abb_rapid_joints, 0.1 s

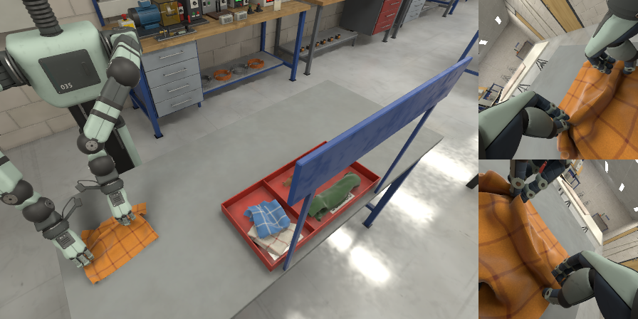R joints 103 14 12 85 -2 16 -30, 578 -198 13, 0 -1 -100, 97 24 0, 21, tips 12 21 105, 17 54 106, 3 55 105, -10 53 102. L joints 97 -13 46 70 45 15 -5, 563 -57 61, -1 0 -100, -100 5 1, 0, tips 13 -34 105, 20 -43 106, 6 -42 105, -11 -38 103. Torso joints 835. Base. Camera 1115 25 770, -58 39 -72, 57 82 -1
T_ROB_R: MoveAbsJ [102.7,14.2,11.8,85.5,-2.4,16.3,-29.7], vmax, fine, tool0;
T_ROB_R: g_MoveTo 20.8;
T_ROB_R: Set_thumb [12.4,20.8,104.8];
T_ROB_R: Set_index [17.2,53.6,105.7];
T_ROB_R: Set_middle [3.2,54.8,105.2];
T_ROB_R: Set_ring [-10.4,53.5,102.5];
T_ROB_L: MoveAbsJ [97.3,-12.8,46.4,69.8,45.3,15.5,-4.5], vmax, fine, tool0;
T_ROB_L: g_MoveTo 0.0;
T_ROB_L: Set_thumb [13.0,-34.3,104.7];
T_ROB_L: Set_index [19.6,-42.8,105.8];
T_ROB_L: Set_middle [6.3,-41.9,104.9];
T_ROB_L: Set_ring [-11.0,-38.2,102.6];
Set_torso [835.3];
Set_base [0.0,0.0,0.0];

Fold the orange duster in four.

T_ROB_R: MoveAbsJ [102.3,14.2,11.7,85.2,-2.5,16.3,-29.8], vmax, fine, tool0;
T_ROB_R: g_MoveTo 10.8;
T_ROB_R: Set_thumb [12.4,26.8,104.8];
T_ROB_R: Set_index [17.2,47.6,105.7];
T_ROB_R: Set_middle [3.2,49.8,105.2];
T_ROB_R: Set_ring [-10.4,47.5,102.5];
T_ROB_L: MoveAbsJ [97.3,-12.9,46.4,69.7,45.3,15.4,-4.6], vmax, fine, tool0;
T_ROB_L: Set_thumb [16.6,-62.6,90.0];
T_ROB_L: Set_index [15.9,-26.0,97.7];
T_ROB_L: Set_middle [4.4,-33.3,100.3];
T_ROB_L: Set_ring [-11.0,-38.6,102.6];
Set_base [0.2,0.2,0.0];
